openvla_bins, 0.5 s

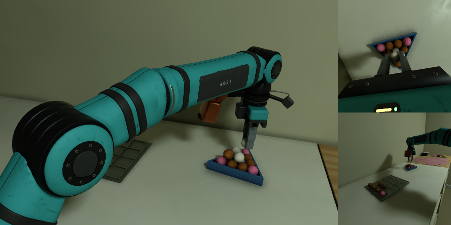R 222 82 947, -5 91 42, 3 42 -91, 26. Camera 558, 5 -91 -42

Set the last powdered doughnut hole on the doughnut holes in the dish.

129 128 128 128 128 129 58
